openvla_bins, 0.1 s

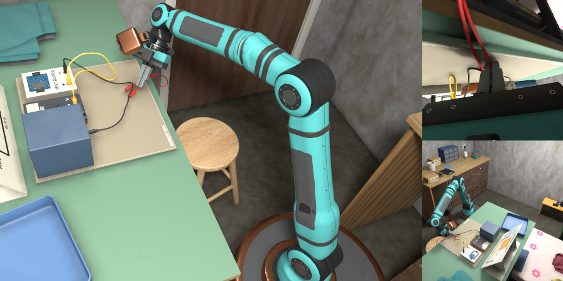R -232 -189 1355, -40 90 16, 88 43 -19, 2. Camera 986, 14 -62 -77

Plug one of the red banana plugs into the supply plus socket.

128 128 128 128 128 128 1
